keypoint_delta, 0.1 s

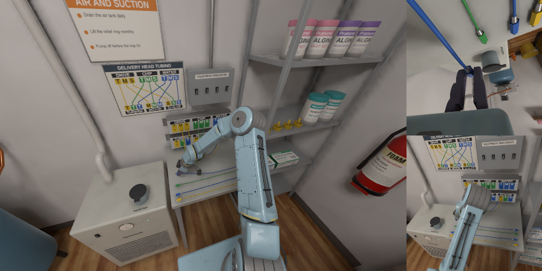R -141 648 505, -49 87 -2, 2 -1 -100, 13. Camera 735, 0 59 80, 100 0 0

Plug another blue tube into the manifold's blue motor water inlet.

R498469487522507517510508544
